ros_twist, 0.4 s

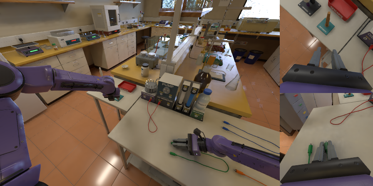R 447 -114 819, 8 87 -49, 100 -9 0, 13. L 609 314 935, 46 14 -88, 29 -96 0, 36. Base. Camera 133 20 1422, 75 18 -64, 24 -97 0

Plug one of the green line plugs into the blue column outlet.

right_twist: {linear: {x: 0.024, y: -0.015, z: 0.098}, angular: {x: 0.00, y: 0.01, z: -0.34}}
right_gripper: {position: 0.000}
left_twist: {linear: {x: 0.000, y: 0.000, z: 0.000}, angular: {x: 0.00, y: 0.00, z: 0.00}}
left_gripper: {position: 0.036}
cmd_vel: {linear: {x: 0.000, y: 0.000}, angular: {z: 0.000}}
